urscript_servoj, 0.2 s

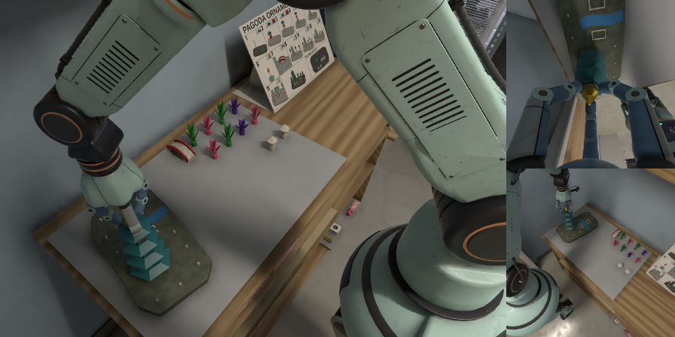R joints -27 32 98 -2 46 167, 463 240 988, 0 0 -100, -74 -67 -1, 29, tips 0 -23 147, 19 11 146, -19 11 147. Torso joints 322. Base. Camera 73 374 1516, 40 -52 -75, -79 -61 0
servoj([-0.4763, 0.5643, 1.7113, -0.0400, 0.8009, 2.9136])
rq_move(203)
set_thumb([0.000, -0.023, 0.147])
set_index([0.019, 0.011, 0.146])
set_middle([-0.019, 0.011, 0.147])
set_torso([0.322])
set_base([0.000, 0.000, 0.0000])

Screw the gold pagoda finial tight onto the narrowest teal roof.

servoj([-0.4764, 0.5646, 1.7104, -0.0403, 0.8012, 2.9122])
rq_move(194)
set_thumb([0.000, -0.024, 0.147])
set_index([0.021, 0.012, 0.147])
set_middle([-0.022, 0.013, 0.147])
set_base([0.000, 0.000, 0.0001])
